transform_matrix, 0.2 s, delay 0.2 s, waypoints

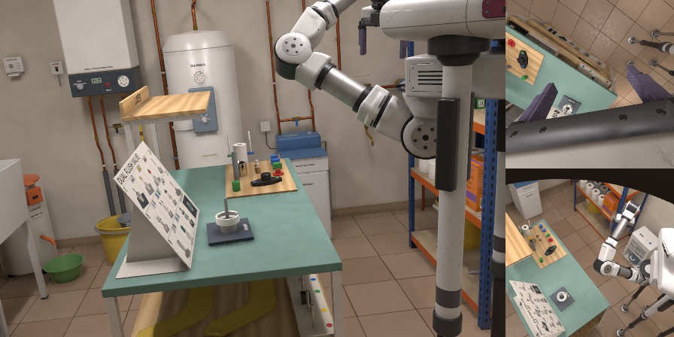R 472 -213 480, 12 -11 -99, -99 -6 -11, 110. Base. Camera -247 1009 572, 70 -66 -28, -70 -70 -10
matrix: 0.047 -0.992 0.120 0.472 -0.992 -0.060 -0.110 -0.213 0.116 -0.114 -0.987 0.480; gripper: 0.110
base: 0.000 0.000 0.000

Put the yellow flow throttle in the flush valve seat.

matrix: 0.047 -0.992 0.121 0.472 -0.992 -0.061 -0.110 -0.212 0.117 -0.115 -0.987 0.480
base: 0.020 -0.038 0.032
